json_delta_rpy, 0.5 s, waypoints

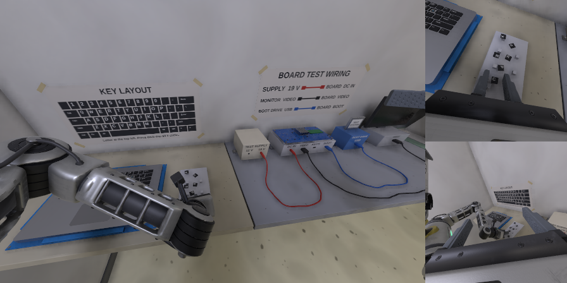R 228 -251 382, 62 78 -7, 78 -62 -11, 110. L 397 19 30, 73 8 -68, 10 -99 0, 30. Base. Camera 127 -13 437, 81 -12 -57, -15 -99 0

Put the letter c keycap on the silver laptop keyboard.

{"right": {"position": {"x": 0.0, "y": -0.2, "z": 0.2}}, "left": {"position": {"x": 0.1, "y": 0.0, "z": -7.9}}}
